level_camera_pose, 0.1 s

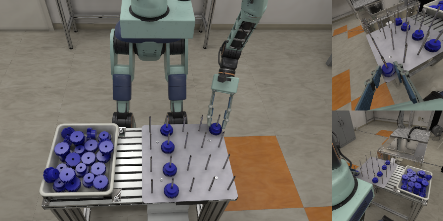R 235 825 644, -15 70 -69, -98 -1 20, 43. Base. Camera 871, 3 76 64, 100 -4 0
R559706411485570431402499520043 B500500500

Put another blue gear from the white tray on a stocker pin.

R559703411484572432403501523044
